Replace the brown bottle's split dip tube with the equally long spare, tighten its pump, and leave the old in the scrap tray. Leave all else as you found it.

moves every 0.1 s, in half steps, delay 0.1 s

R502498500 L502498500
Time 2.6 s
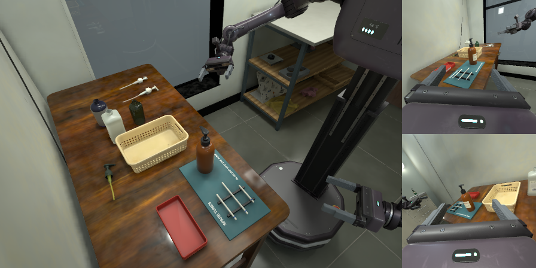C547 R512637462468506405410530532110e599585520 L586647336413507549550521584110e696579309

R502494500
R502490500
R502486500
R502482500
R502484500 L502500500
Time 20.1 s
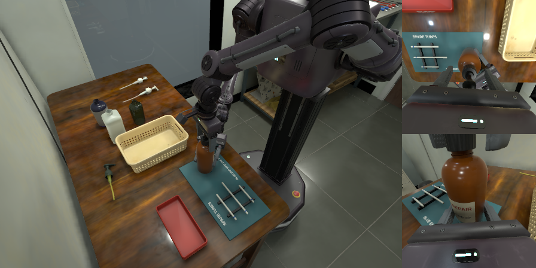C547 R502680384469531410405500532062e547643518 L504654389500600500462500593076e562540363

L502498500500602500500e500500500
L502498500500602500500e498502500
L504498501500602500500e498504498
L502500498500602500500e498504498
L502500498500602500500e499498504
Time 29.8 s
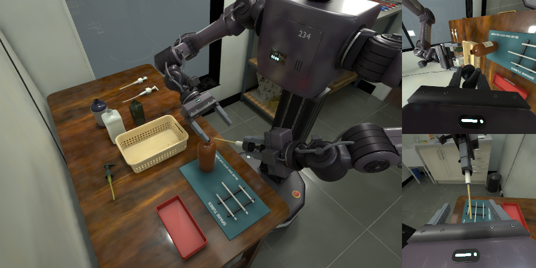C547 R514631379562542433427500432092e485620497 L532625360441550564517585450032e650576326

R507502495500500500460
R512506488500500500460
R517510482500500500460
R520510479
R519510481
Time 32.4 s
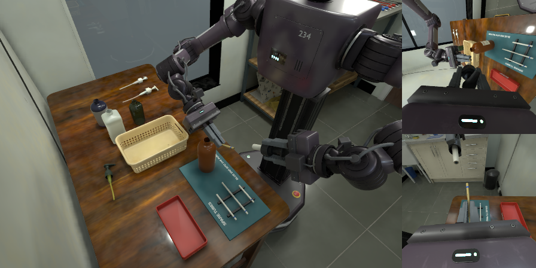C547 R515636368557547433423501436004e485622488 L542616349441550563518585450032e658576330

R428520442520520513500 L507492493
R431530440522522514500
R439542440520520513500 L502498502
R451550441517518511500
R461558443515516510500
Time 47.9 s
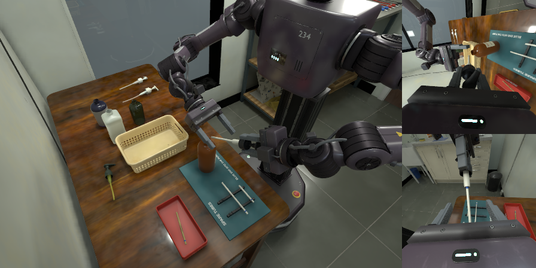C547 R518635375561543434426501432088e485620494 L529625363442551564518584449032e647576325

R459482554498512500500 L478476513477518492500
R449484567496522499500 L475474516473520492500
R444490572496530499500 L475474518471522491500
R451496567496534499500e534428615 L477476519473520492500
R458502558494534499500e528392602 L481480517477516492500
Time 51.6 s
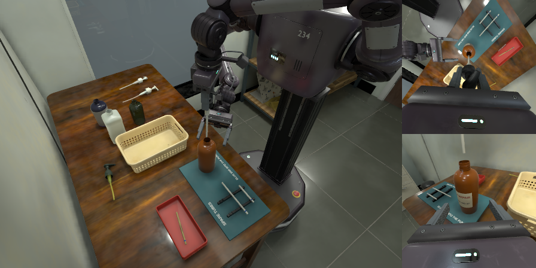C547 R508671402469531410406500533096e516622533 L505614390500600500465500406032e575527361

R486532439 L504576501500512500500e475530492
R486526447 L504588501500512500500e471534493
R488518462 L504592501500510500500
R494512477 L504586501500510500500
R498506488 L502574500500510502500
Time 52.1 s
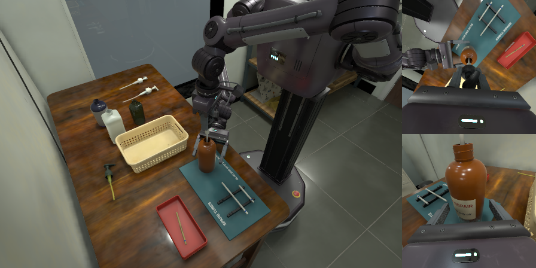C547 R504679387469531410405500533096e519634522 L505636390501600500456501410032e568536358

R501502494 L502556500500506502500
L504538501
L504518501500502500500
L502506498
R502498500 L502500498
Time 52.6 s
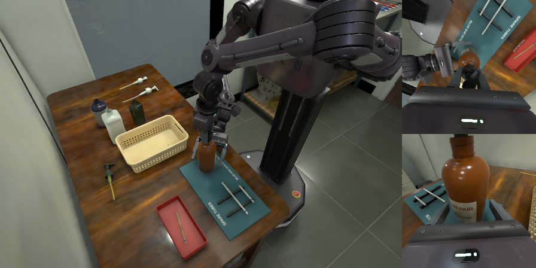C547 R504680385469531410405500533096e519636520 L505650390501600500451500413032e563544357

hold
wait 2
L502500498
L502502498
L502506498
L502508500e497500506
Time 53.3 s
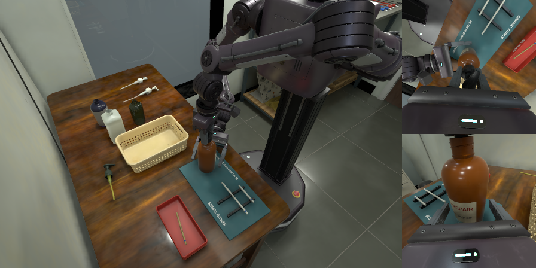C547 R504680385469531410405500533096e519636520 L505651390501600500451500413032e563545357

L504508501
L504506501
L504504501
L502502500
hold
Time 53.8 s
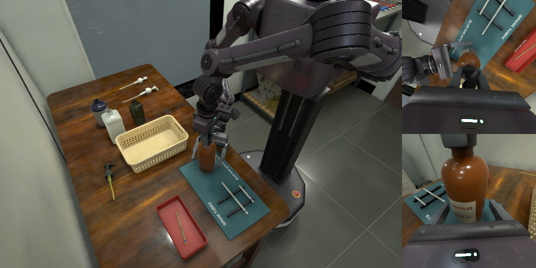C547 R504680385469531410405500533096e519636520 L505653390501600500451500413032e562545357

hold
R502498500498500500460
R502498500498500500460
R502500500500500500460
hold
R502498498500500500460
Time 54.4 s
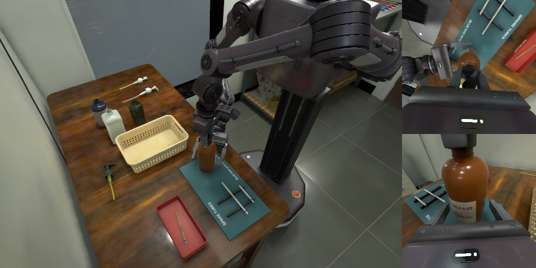C547 R504680385469531410405500532090e519636520 L505653390501600500451500413032e562545357

R502498498500500500460
R502498500500500500460
R502498500500500500490
R502498500500500500490 L504500499500512500500
R502498500500500500490 L504500501500532500500
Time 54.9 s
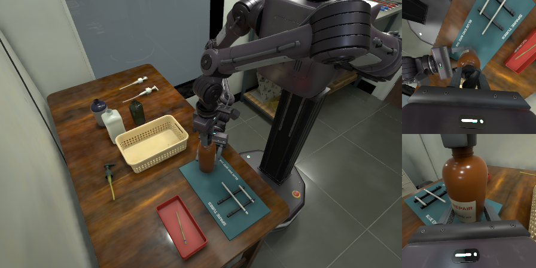C547 R504680385469531410405500532062e519636520 L505653390501600500451500413032e562545357

L502500500500558500500
L502502500500584500500e498478524
L504502501500598500500
L504502501500602500500
L504500499500604500500e500490514
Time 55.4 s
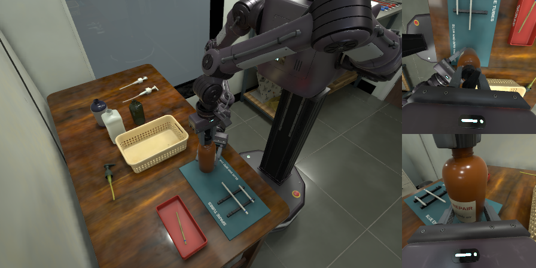C547 R504680385469531410405500532062e519636520 L505653390501600500409501458032e562540362

L504500499500604500500e498502502
L504500499500602500500e496508497
L504500499498602500500e496506499
L504500501498604500500e497500506
L502502500498604500500e497500508
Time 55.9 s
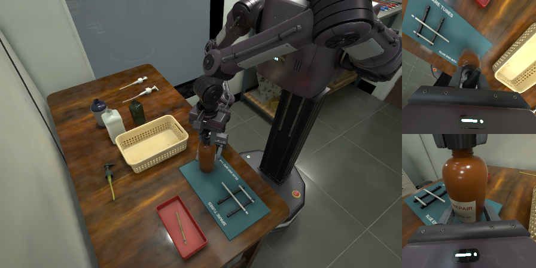C547 R504680385469531410405500532062e519636520 L505653390500600500415500552032e563539363

L502500498498602500500e497502504
L504500499498602500500e497502504
L504502499498602500500e496502501
L504502499498604500500e496504499
L502500498498604500500e496504501
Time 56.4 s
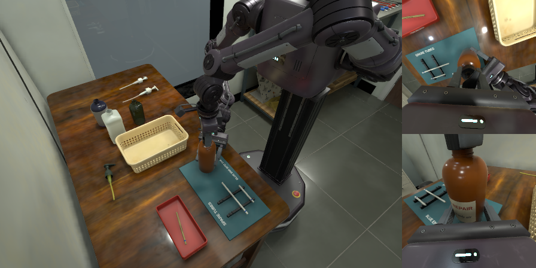C547 R504680385469530410405500532062e519636520 L505653390500600500497500600032e563539363

L502500498498602500500e497500506
L502500498498602500500e497500506
L504500499498604500500e497502504
L504500499498604500500e497502506
L504500499498602500500e497502504
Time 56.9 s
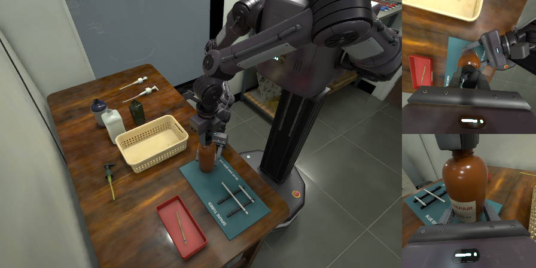C547 R504680385469530410405500532062e519636520 L505653390501600501582499557032e562539363

L502500498498602500500e496504499
L502502498498604500500
L502502498500592500500
L502500498498570502500
L502500498498544502500
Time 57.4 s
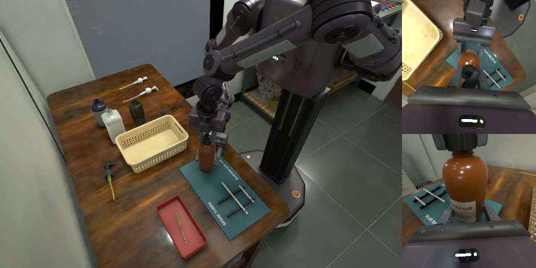C547 R504680385469531410405500533062e519636520 L505654390501600501594499466032e562537365

L502500498500518500500
hold
hold
L504500501498500502500
hold
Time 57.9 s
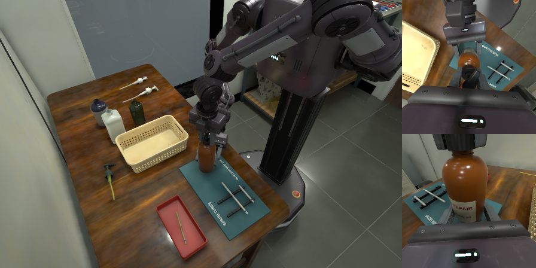C547 R504680385469531410405500533062e519636520 L505654390501600501586500449032e562536367

L502500498500500500540
L502500498500500500540
L502500498498500502540
L502500500498500502539
hold
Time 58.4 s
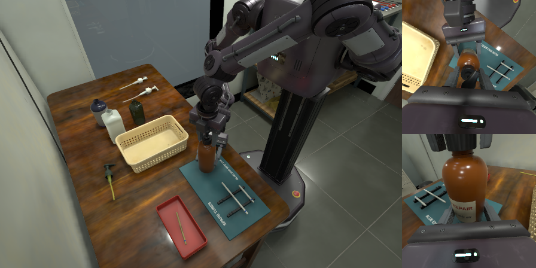C547 R504680385469531410405501532062e519636520 L505654389501600500586499448051e562536367

hold
hold
hold
L502498500502488500500
L502498500502466500500
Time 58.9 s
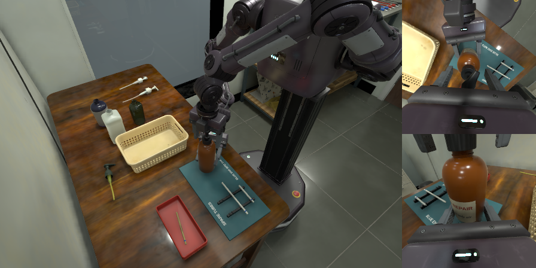C547 R504680385469531410405501532062e519636520 L505654390500600499586499448076e562536368

L502498498500442500500
L504500499500418500500
L504500501500404502500
L504500501498398502500
L504498501500398500500
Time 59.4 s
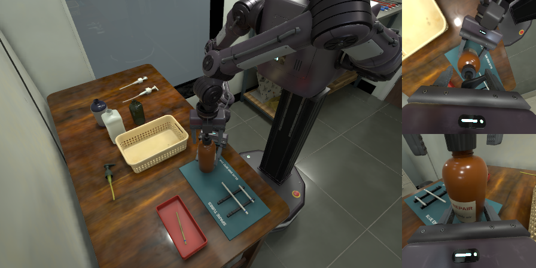C547 R504680385469531410405501532062e519636520 L505654390500600500600500508076e562541361

L502498500500398500500
L502500498500398502500
L504500501500398502500
L504498501500400500500
L502498500500398500500
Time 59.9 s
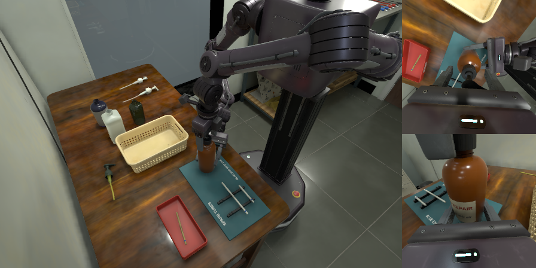C547 R504680385469531410405501532062e519636520 L505654390500600500548500587076e562549354

L502500498500398502500
L502500498498398502500
L504500501500398500500e497524493
L504498501500400500500e499514496
L502498500500400502500e498506500
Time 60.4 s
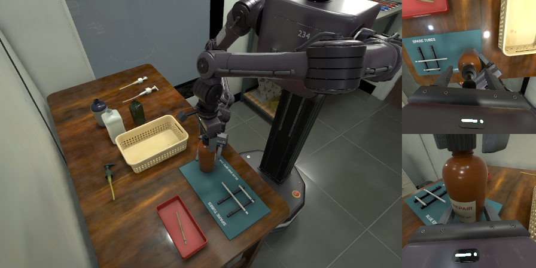C547 R504680385469531410405501532062e519636520 L505654390500600500454500589076e562557350

L502498500500398502500e498502502
L504500499500398500500e498502502
L504498501500398500500e498502502
L502498500500398502500e498502502
L502500500500398502500e498504502
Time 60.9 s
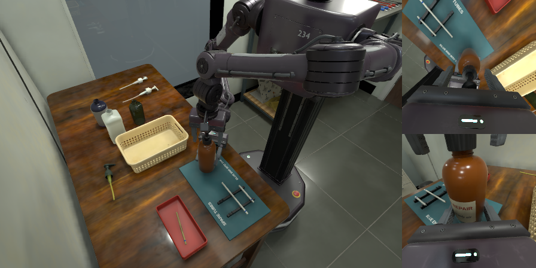C547 R504680385469531410405501532062e519636520 L505654390501600500401501511076e562558350

L504500501500398500500e500502500
L504498499500398500500e498504502
L502498498500398502500e500500500
L502498500500398502500e500500500
L502498500500400500500e498502502
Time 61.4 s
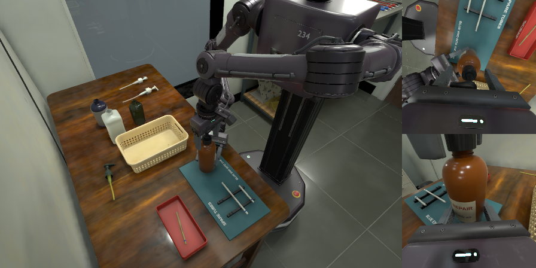C547 R504680385469531410405501532062e519636520 L505654390500600500436500424076e562558349

L504500501500398500500e498502502
L504500499500410502500e500498502
L502498498500432502500
L502498500500456500500
hold
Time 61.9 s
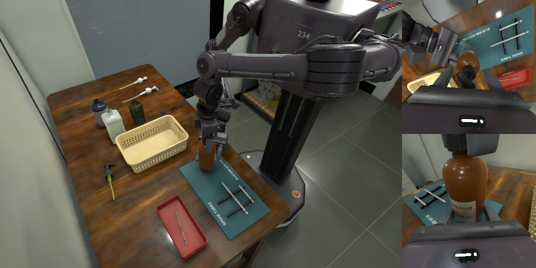C547 R504680385469531410405501532062e519636520 L505654390500600500516500401076e562559349

L502498500
hold
hold
L504498501500500502460
L502498500500500500460
L502498500500500500460
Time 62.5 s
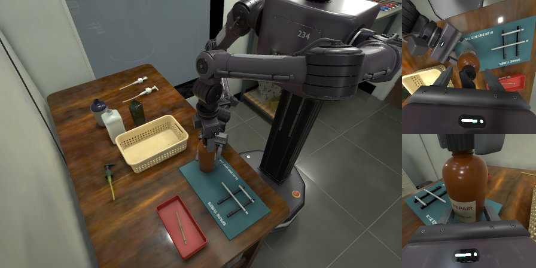C547 R504680385469531410405501532062e519636520 L505654390500600499524499403076e562560349

L502500500500500500460
L504500499500500500460
L504498499500500500460
hold
L502498500
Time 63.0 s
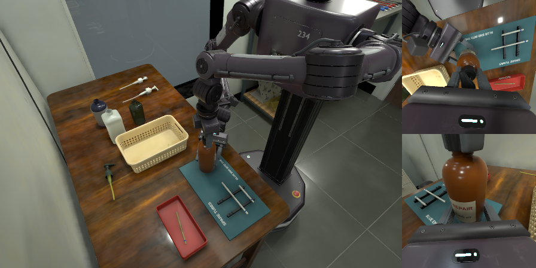C547 R504680385469531410405501532062e519636520 L505654390501600500524499403036e561560349

hold
hold
L502498498500512500500
L502498498500534500500
L504500501500562500500e501480508
